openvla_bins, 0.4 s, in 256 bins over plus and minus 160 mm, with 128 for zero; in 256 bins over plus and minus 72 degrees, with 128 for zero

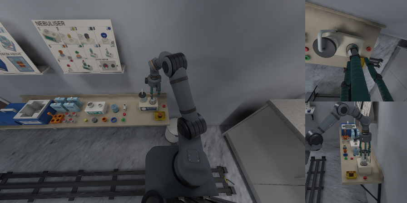R 13 -56 894, 0 61 79, 54 -67 51, 59. Camera 840, 0 -61 -79

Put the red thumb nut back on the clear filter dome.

176 137 150 128 113 108 91
